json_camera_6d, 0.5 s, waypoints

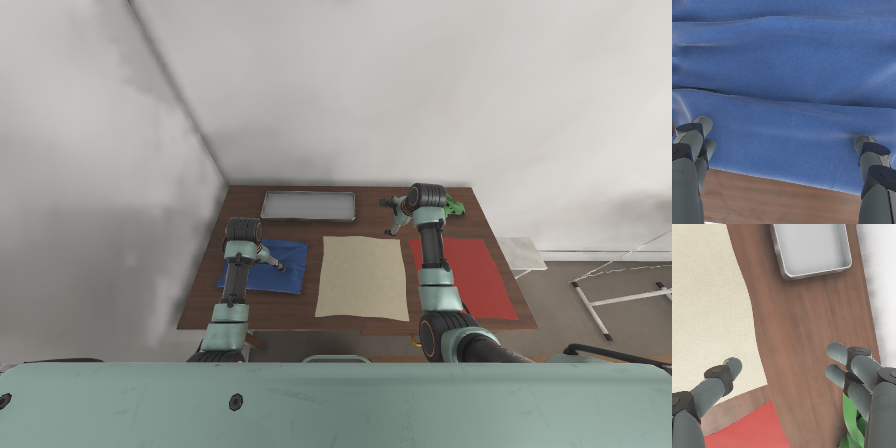R 188 -17 788, -17 22 96, 22 -94 25, 79, tips 0 -49 146, 12 47 147, -12 47 147. L -258 152 767, -10 57 82, 99 6 8, 126, tips 0 76 145, 12 -75 147, -12 -74 147. Base. Head 0 55. Camera 1561, 2 -57 -82
{"right": {"position": [0.188, -0.017, 0.788], "rotation": [-0.961, -0.254, -0.110, 0.221, -0.943, 0.249], "gripper": 0.079, "thumb": [0.000, -0.049, 0.146], "index": [0.012, 0.047, 0.147], "middle": [-0.012, 0.047, 0.147]}, "left": {"position": [-0.258, 0.152, 0.767], "rotation": [0.002, -0.821, 0.571, 0.995, 0.060, 0.083], "gripper": 0.126, "thumb": [0.000, 0.076, 0.145], "index": [0.012, -0.075, 0.147], "middle": [-0.012, -0.074, 0.147]}, "base": [0.000, 0.000, 0.000], "head": [0.001, 0.959]}

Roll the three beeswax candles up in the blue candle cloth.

{"right": {"position": [0.188, -0.017, 0.789], "rotation": [-0.961, -0.254, -0.109, 0.221, -0.943, 0.250], "gripper": 0.080, "thumb": [0.000, -0.049, 0.146], "index": [0.012, 0.048, 0.146], "middle": [-0.012, 0.048, 0.147]}, "left": {"position": [-0.258, 0.146, 0.773], "rotation": [-0.002, -0.820, 0.572, 0.993, 0.065, 0.097], "gripper": 0.126, "thumb": [0.000, 0.072, 0.147], "index": [0.012, -0.074, 0.147], "middle": [-0.012, -0.073, 0.147]}, "base": [0.000, 0.000, 0.000], "head": [0.002, 0.959]}
